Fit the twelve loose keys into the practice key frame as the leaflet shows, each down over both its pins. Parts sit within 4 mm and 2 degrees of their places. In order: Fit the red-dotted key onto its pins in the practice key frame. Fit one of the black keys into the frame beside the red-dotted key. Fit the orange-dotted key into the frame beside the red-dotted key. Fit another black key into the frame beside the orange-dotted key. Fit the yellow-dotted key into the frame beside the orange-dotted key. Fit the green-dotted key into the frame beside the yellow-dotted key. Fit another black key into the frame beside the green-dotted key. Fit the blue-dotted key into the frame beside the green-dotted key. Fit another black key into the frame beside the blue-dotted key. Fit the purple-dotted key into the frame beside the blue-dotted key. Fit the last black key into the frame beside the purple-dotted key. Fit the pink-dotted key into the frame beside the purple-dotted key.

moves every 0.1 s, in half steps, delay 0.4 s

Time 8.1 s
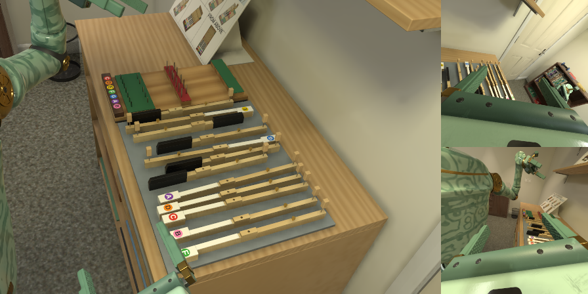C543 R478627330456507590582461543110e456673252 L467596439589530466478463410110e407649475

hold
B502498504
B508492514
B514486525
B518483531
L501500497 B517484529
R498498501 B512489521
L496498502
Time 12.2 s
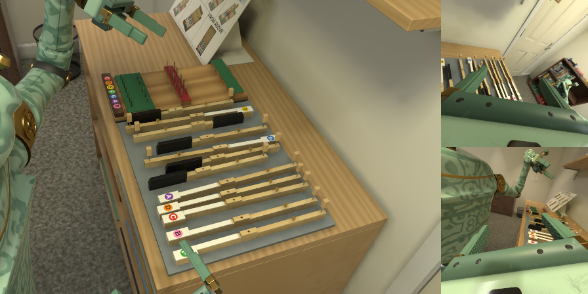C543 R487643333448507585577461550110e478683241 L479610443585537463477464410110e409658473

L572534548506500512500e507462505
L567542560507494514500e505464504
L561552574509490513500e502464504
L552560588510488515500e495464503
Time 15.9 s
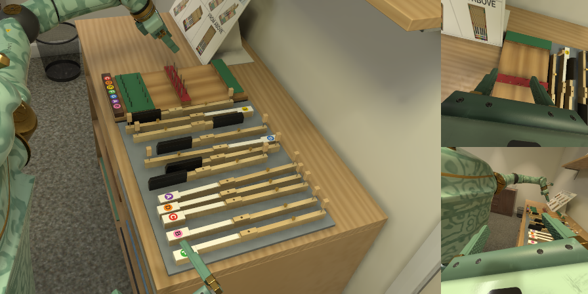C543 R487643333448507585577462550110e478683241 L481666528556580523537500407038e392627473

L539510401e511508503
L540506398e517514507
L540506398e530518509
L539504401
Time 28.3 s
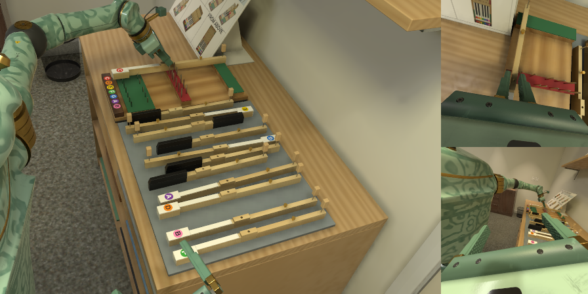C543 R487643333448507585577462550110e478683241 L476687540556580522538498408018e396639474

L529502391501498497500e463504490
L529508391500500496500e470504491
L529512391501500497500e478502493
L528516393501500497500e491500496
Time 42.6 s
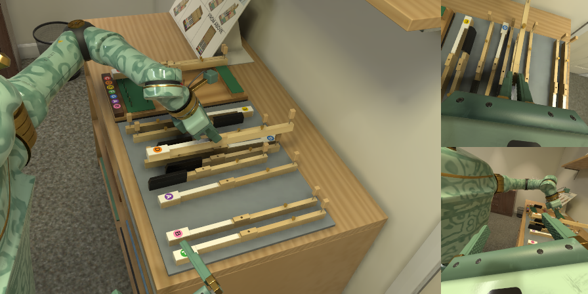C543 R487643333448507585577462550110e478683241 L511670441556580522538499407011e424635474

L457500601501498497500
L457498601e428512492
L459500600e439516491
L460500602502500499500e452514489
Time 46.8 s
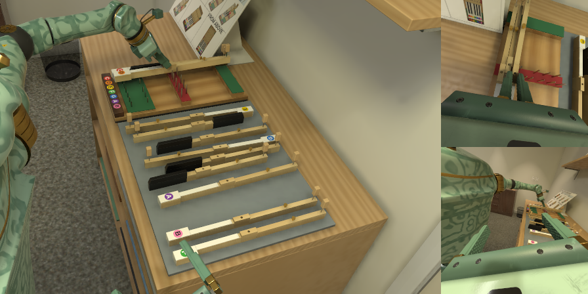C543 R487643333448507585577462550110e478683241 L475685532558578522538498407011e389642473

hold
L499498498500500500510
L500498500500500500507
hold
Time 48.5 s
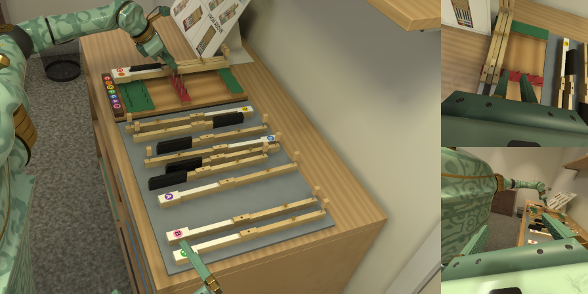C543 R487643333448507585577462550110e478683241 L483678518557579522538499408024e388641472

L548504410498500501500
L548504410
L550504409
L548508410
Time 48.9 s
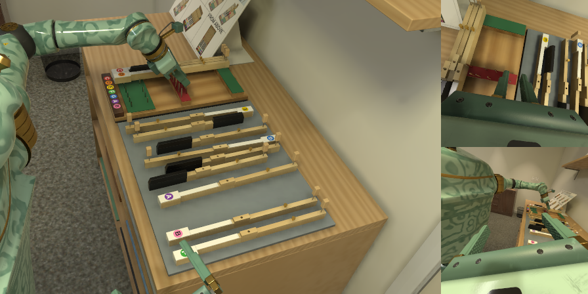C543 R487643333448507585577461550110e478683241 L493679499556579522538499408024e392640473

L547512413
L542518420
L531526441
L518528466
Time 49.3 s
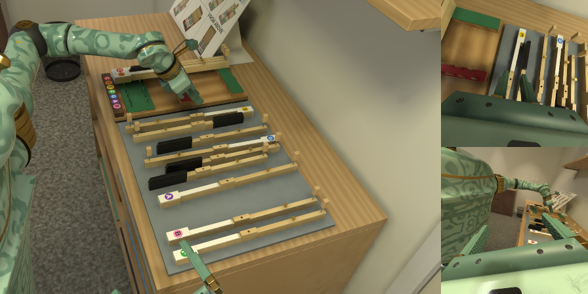C543 R487643333448507585577461550110e478683241 L502680483556580522539499408024e399639475

L508520485
L502508495500502500500
L499500498
hold
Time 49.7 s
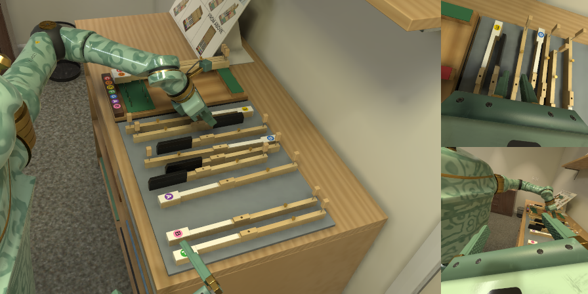C543 R487643333448507585577462550110e478683241 L511685466556580522539499408024e412639476

L498500501
L498510501
L497522499
L499530498
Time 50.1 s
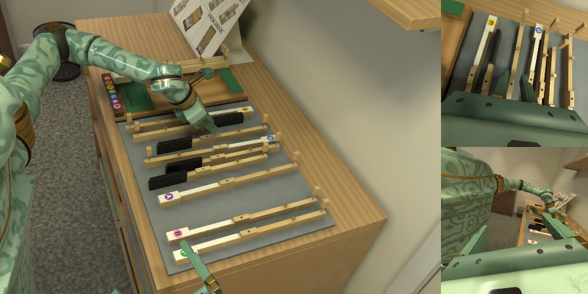C543 R487643333448507585577461550110e478683241 L512687465556580522538499408024e413639476

L499530498
L500524500
L500516500
hold
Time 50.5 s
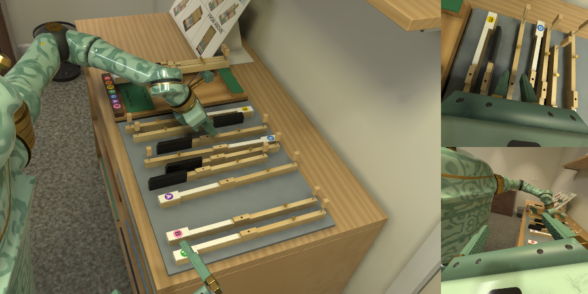C543 R487643333448507585577462550110e478683241 L512691465556580522538499408024e413639476

L497502499
hold
L498498501500500500476
hold
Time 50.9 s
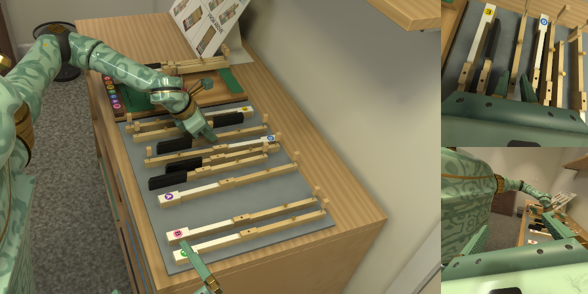C543 R487643333448507585577462550110e478683241 L512695465556580522538499408024e414640475

hold
hold
hold
hold
hold
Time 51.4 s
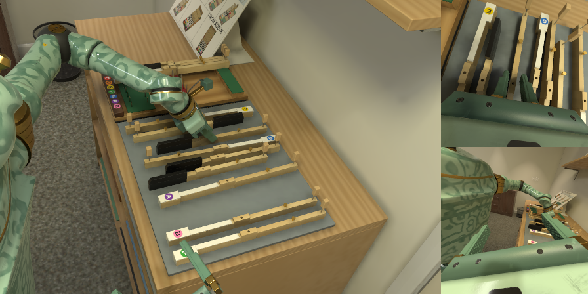C543 R487643333448507585577462550110e478683241 L512695465556580522538499408024e413640475

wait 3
L499474498
L500444500
L499414503
L496400509
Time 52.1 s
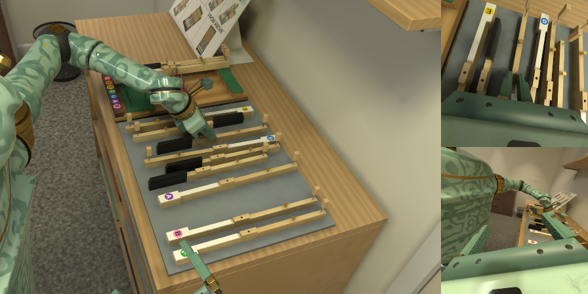C543 R487643333448507585577462550110e478683241 L512695465556580522538499408011e413640475

L486408534
L474428563502498499500
L464458588
L461482599501500497500
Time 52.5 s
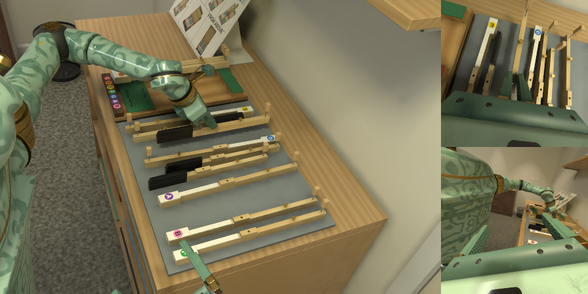C543 R487643333448507585577462550110e478683241 L511680466556580522538499407011e412638476

L459496604501500497500
L458500607
L457500605
L457500605501498497500e474508498
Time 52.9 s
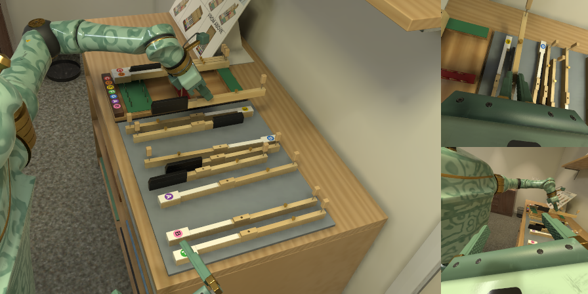C543 R487643333448507585577461550110e478683241 L506670479556580522538499408011e406637475

L457500603503498496500e483510498
L457500603
L459504600
L461508594
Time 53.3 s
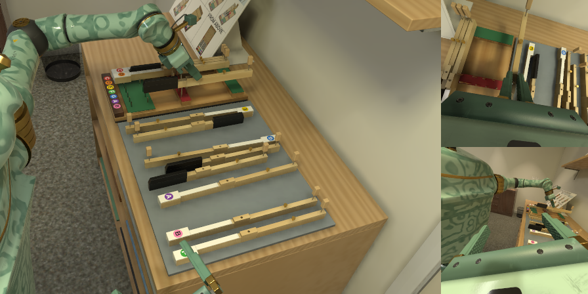C543 R487643333448507585577462550110e478683241 L497670504557579522538498407011e396638474

L470518572
L481526546
L490520521
hold
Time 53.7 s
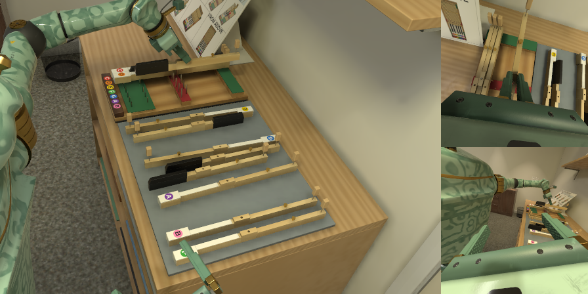C543 R487643333448507585577461550110e478683241 L489671523558578522538498408011e396638474

hold
hold
hold
L500500500
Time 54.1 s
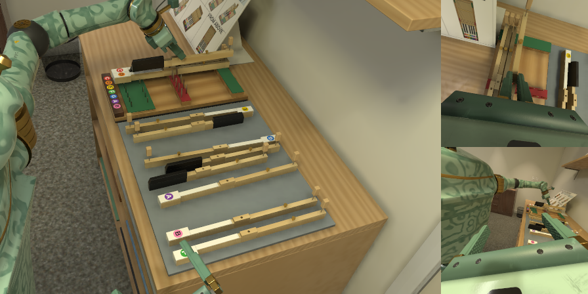C543 R487643333448507585577462550110e478683241 L486675531558578523538498408011e397638474

L499502503501500497500
L497506504
L496508505503500496500
L497508504503500496500
L497506504
L498504501
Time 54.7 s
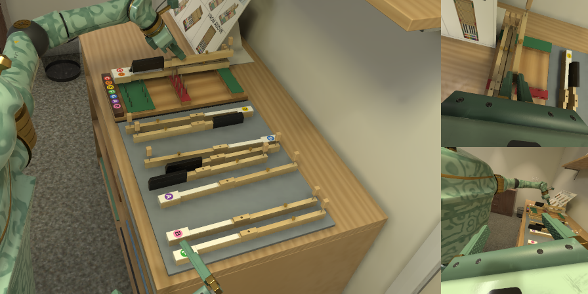C543 R487643333448507585577462550110e478683241 L486676532559578523538498408011e397638474

L500504500
L499508498
L499510498
L499510498498500501500
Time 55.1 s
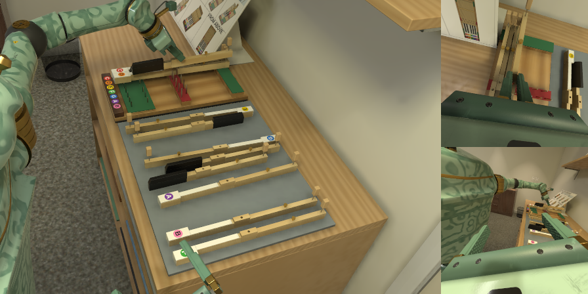C543 R487643333448507585577462550110e478683241 L486678532560576524538499408011e396639474

L500510500
L500510500499502503500
L500510500
L499508498499500503500
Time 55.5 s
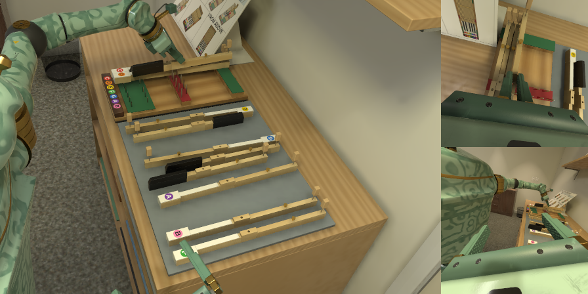C543 R487643333448507585577462550110e478683241 L486680532560577524538499408011e396639474

L499508498
L500510500
L500510500
L500510500
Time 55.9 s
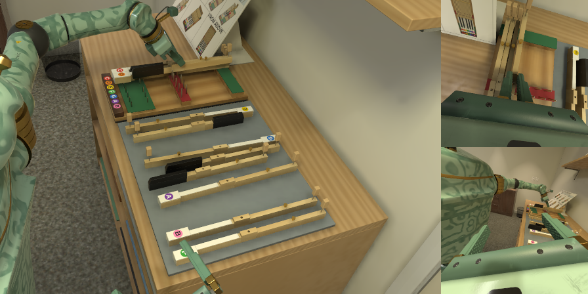C543 R487643333448507585577462550110e478683241 L486682532559578523538499407011e397639474

L500510500499502503500
L500510500
L500504500499500503500
hold
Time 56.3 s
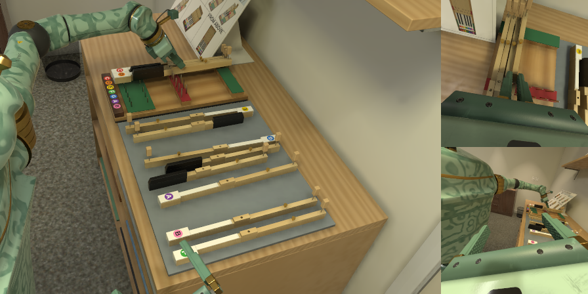C543 R487643333448507585577462550110e478683241 L486685532558578523538498408011e398639475

L497498499
hold
L497498499500500500510
L500498500500500500507
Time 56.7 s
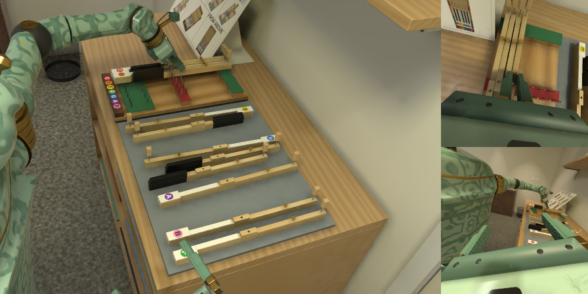C543 R487643333448507585577462550110e478683241 L486686532557580522538499407011e399639475

hold
hold
hold
hold
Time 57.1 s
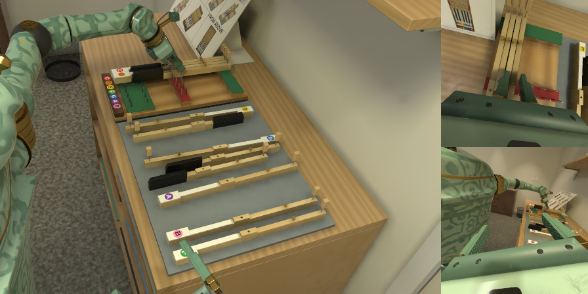C543 R487643333448507585577461550110e478683241 L486686532557579522538499407018e399639475

L499478498496494500500
L499458494489486501506
L502458483476468501500
L506472472462450501500
L509486466456440502500
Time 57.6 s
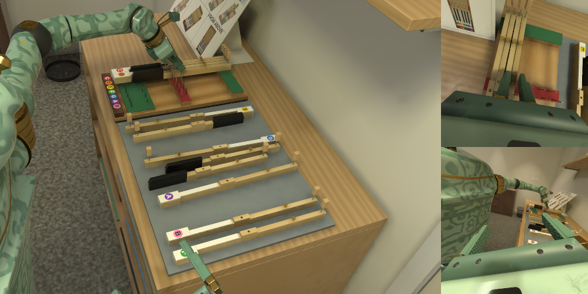C543 R487643333448507585577462550110e478683241 L486686532556580522538498407018e399639475

L509492461457436504500
L508498460460434505500
L508500460461432507500
L508502460463432506500
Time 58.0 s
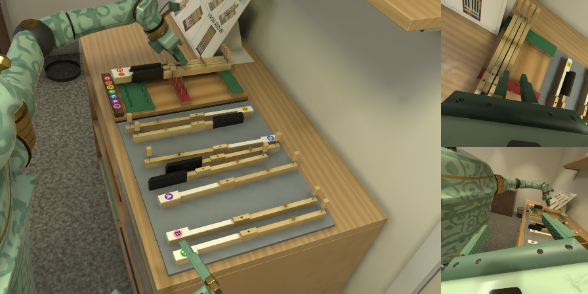C543 R487643333448507585577462550110e478683241 L487678527549585519565479427024e402638475

L510504459465430507500
L508504458469430509500
L509504457470428511500
L508504460472428512500
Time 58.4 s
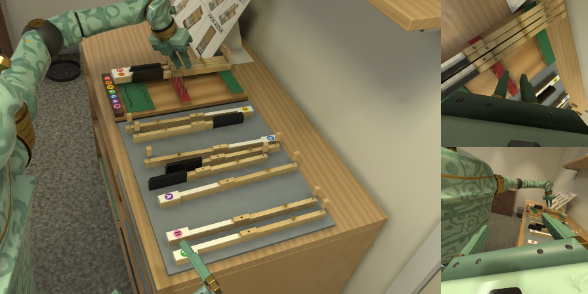C543 R487643333448507585577462550110e478683241 L489678519537592514591467474024e407638475

L508502460476428510500e532490501
L508502460479426511500
L508500458480426513500
L508504458483426515500
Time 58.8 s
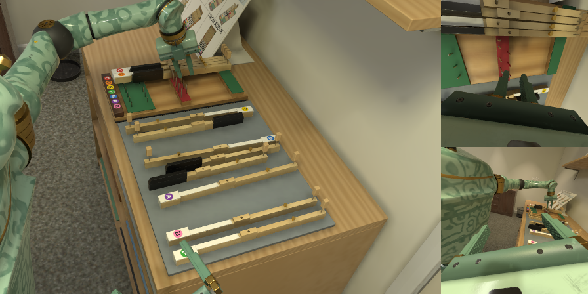C543 R487643333448507585577462550110e478683241 L491679510523597509592475530024e414638476

L508502460486426516500
L508502460489424517500
L507502461490424516500
L508506460493424517500e535490493
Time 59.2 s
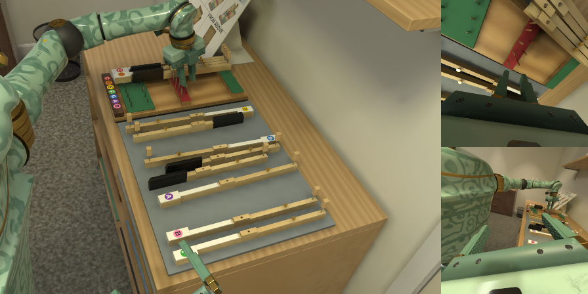C543 R487643333448507585577462550110e478682241 L493680502510599504565490576024e420636475

L508508460496426518500e537492492
L507508461499428521500
L506512463499432521500
L504520469500450513500
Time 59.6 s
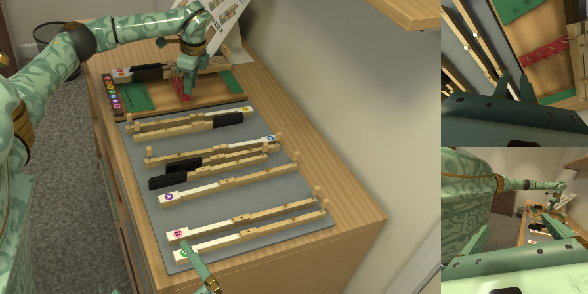C543 R487643333448507585577462550110e478683241 L494681493497600499516502599024e428636473

L506526477500470509500
L502520486
hold
hold
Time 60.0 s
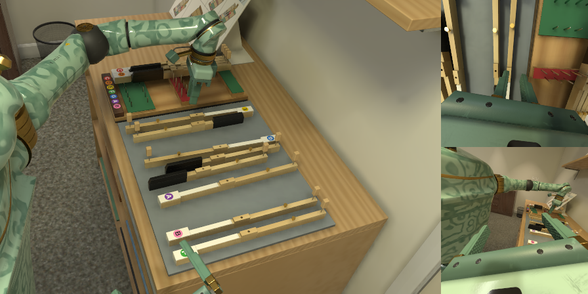C543 R487643333448507585577461550110e478683241 L496684486485599494469501595024e435636472

hold
L503512501499500498500
L505524502
L503530501
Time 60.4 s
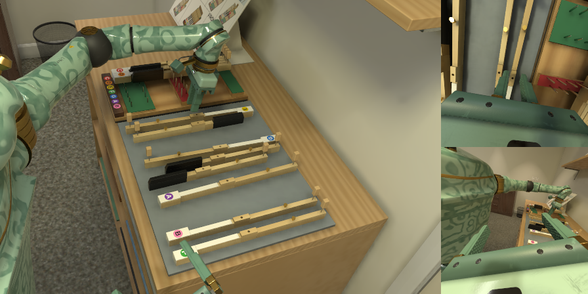C543 R487643333448507585577461550110e478683241 L496687484483598493464501593024e436637471

L500528500
L500524500
L500518500
L500510500
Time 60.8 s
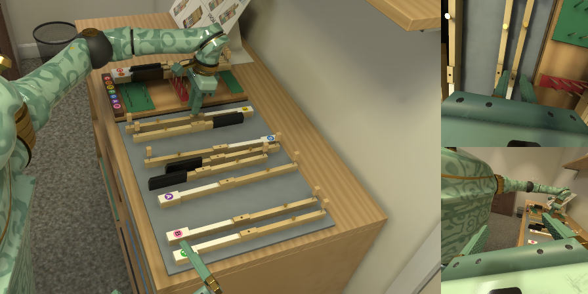C543 R487643333448507585577462550110e478683241 L497691484484598492464501593024e436639471

hold
hold
L497498499500500500476
hold
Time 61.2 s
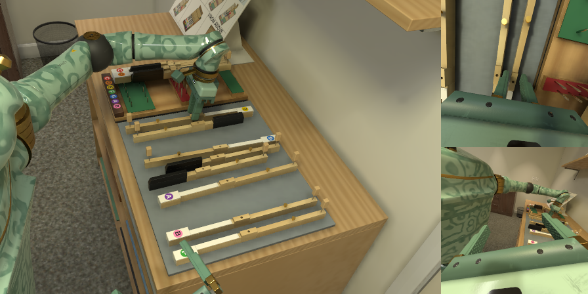C543 R487643333448507585577462550110e478683241 L497695484484598493464501593024e436641471

L500498500
L500498500
hold
hold
L500472500
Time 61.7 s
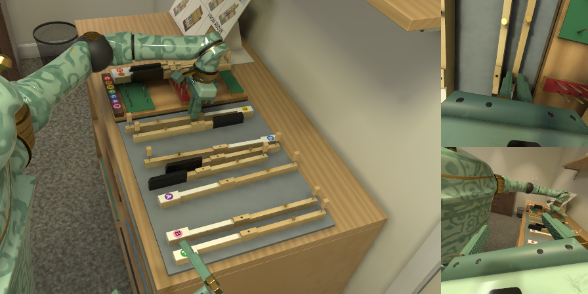C543 R487643333448507585577462550110e478683241 L497695484484598493464501593011e436641471

L500444500
L499416498
L496402502
L493396513500504500500
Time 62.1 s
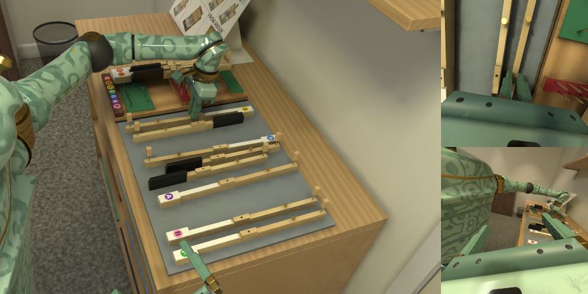C543 R487643333448507585577462550110e478683241 L497693485484598493464501593011e436640471

L488406524500514500500e505440493
L485434532501538502500e498444492
L483464533501562502500
L485484532502576504500
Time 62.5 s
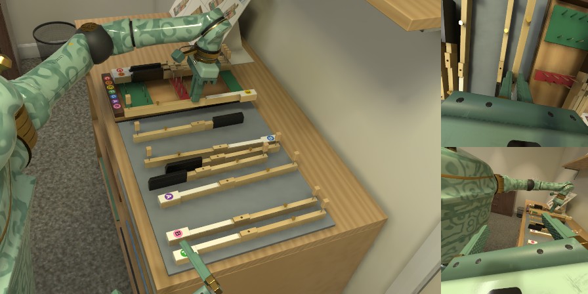C543 R487643333448507585577462550110e478683241 L497675486484598492465502594011e437632471

L486488534502578504500
L485490532501578502500
L485494532501578502500
L486498534503578501500
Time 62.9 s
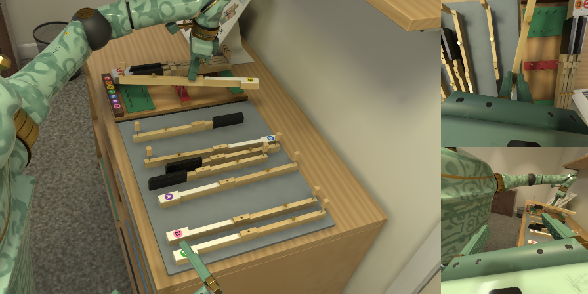C543 R487643333448507585577462550110e478683241 L494666492482598499504501600011e436624470

L488498533503576501500
L488496533501576502500
L487498531501578502500
L489498531501578502500
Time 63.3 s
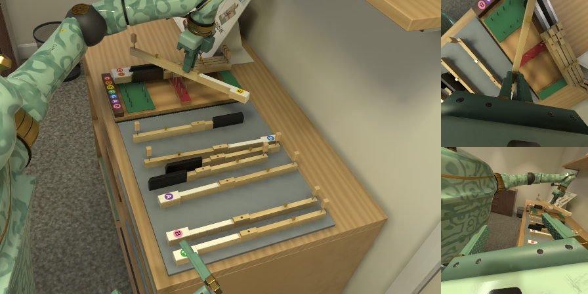C543 R487643333448507585577462550110e478683241 L491665499485598510557501582011e432623471

L489498531501576502500
L489498531500576500500
L489498531502578499500
L489498531502578499500
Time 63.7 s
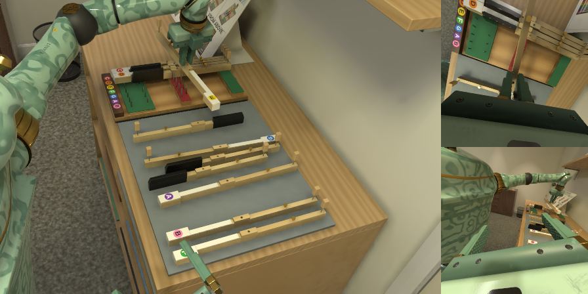C543 R487643333448507585577462550110e478683241 L489665506493598517592500538011e427624473

L490498528500578500500
L490498528500576500500
L490500528502576499500
L490502528502578499500
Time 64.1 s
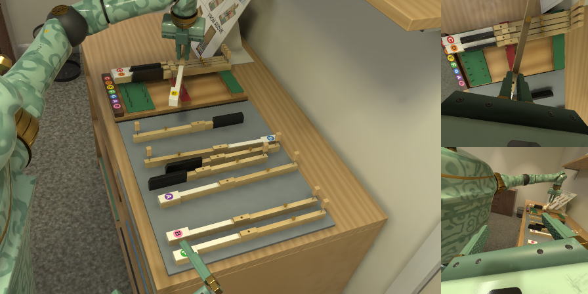C543 R487643333448507585577462550110e478683241 L487665513504598519598499482011e421627474

L487506527500576500500
L485516528500570500500
L486526530502562499500
L490538523502538499500
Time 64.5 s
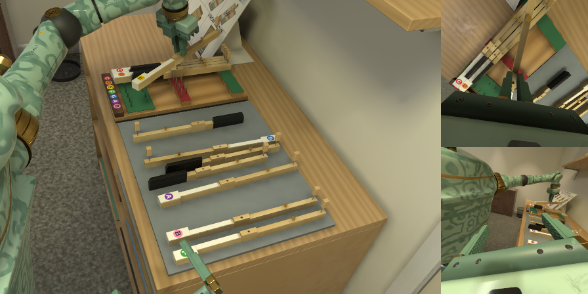C543 R487643333448507585577462550110e478683241 L485665518515598514574499432011e417629475

L493542513
L496528505
L496510502500500500500
hold
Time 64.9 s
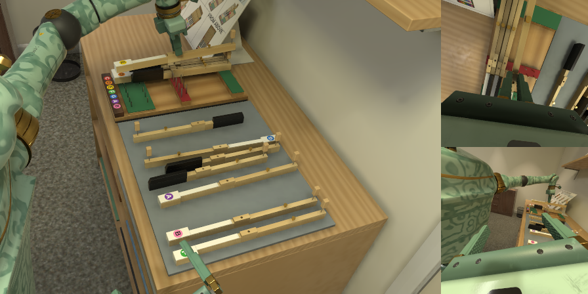C543 R487643333448507585577462550110e478683241 L483670524520598507539498408011e418630475

hold
hold
L498502501
L499506503
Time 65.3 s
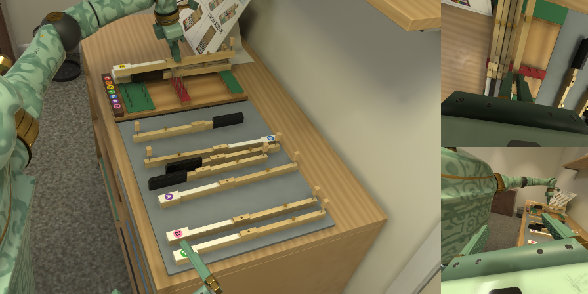C543 R487643333448507585577462550110e478683241 L482674525520598507539499408011e417632475

L498508505502500499500
L498508505
L496508505501500497500
L497508504
L497508504
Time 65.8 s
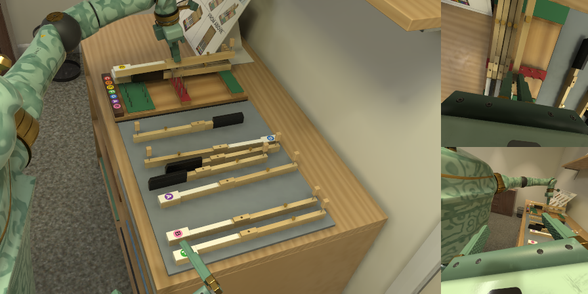C543 R487643333448507585577462550110e478683241 L482676526520598507539499408011e417632475

L499506503
L498504501
L499506498
L499508498
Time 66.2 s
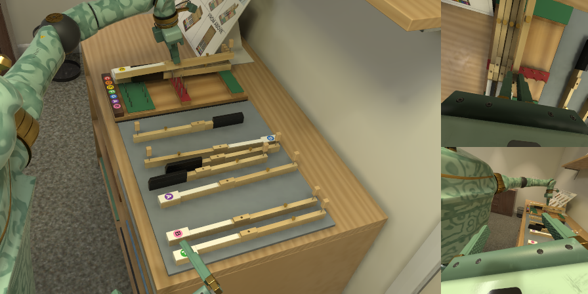C543 R487643333448507585577462550110e478683241 L482678527521598507539499408011e417633475

L500508500
L500508500
L499508498499502503500
L499508498
